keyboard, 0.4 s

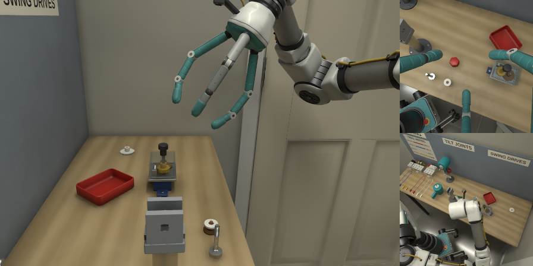R 1 151 506, -52 81 -26, -1 30 95, 83, tips 0 -49 199, 41 24 200, -41 24 200. Base. Camera 361, 1 36 93, 100 -3 0

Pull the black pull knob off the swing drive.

> a19 f14 w25 e12 l9 x14 thumb 0 10 0 index -7 -4 0 middle 7 -4 0
